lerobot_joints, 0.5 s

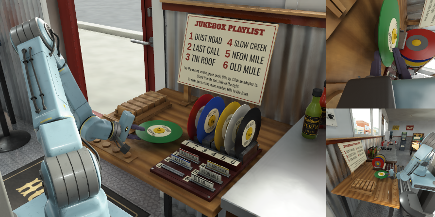R joints -70 49 -27 135 -127 51 86, 458 195 36, 82 -33 -46, 43 -17 89, 24. Torso joints 498. Base. Camera -249 -561 647, 67 60 -44, 65 -76 -3
{"j1.pos": -69.5, "j2.pos": 49.2, "j3.pos": -27.0, "j4.pos": 134.9, "j5.pos": -126.5, "j6.pos": 51.0, "j7.pos": 85.8, "grip.pos": 34, "t1.pos": 498.2, "forward.pos": 0.0, "left.pos": 0.0, "turn_left.pos": 0.0}

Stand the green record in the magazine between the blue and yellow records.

{"j1.pos": -76.6, "j2.pos": 56.4, "j3.pos": -32.0, "j4.pos": 134.8, "j5.pos": -125.3, "j6.pos": 63.2, "j7.pos": 86.5, "grip.pos": 34, "t1.pos": 498.3, "forward.pos": 0.0, "left.pos": -0.1, "turn_left.pos": 0.0}
